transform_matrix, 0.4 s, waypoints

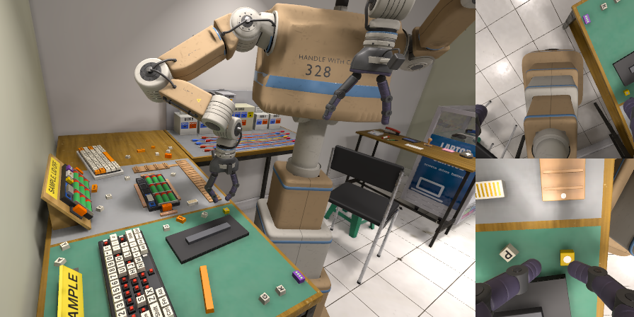R 139 -313 56, 0 1 -100, -35 94 1, 24, tips 0 -21 146, 0 20 147. L 283 -26 380, 0 0 -100, 0 -100 0, 126, tips 0 75 146, 0 -74 147. Base. Camera 827 -379 482, -91 14 -38, 10 99 11
right matrix: -0.938 -0.346 0.004 0.139 -0.346 0.938 0.011 -0.313 -0.008 0.009 -1.000 0.056; gripper: 0.024; thumb: 0.000 -0.021 0.146; index: 0.000 0.020 0.147
left matrix: 1.000 0.000 -0.002 0.283 0.000 -1.000 0.002 -0.026 -0.002 -0.002 -1.000 0.380; gripper: 0.126; thumb: 0.000 0.075 0.146; index: 0.000 -0.074 0.147
base: 0.000 0.000 0.000

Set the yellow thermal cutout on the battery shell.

right matrix: -0.939 -0.343 -0.002 0.141 -0.343 0.939 0.006 -0.297 0.000 0.006 -1.000 0.052; thumb: 0.000 -0.020 0.146
left matrix: 1.000 0.000 -0.002 0.283 0.000 -1.000 0.001 -0.026 -0.002 -0.001 -1.000 0.380
base: 0.000 0.000 0.001
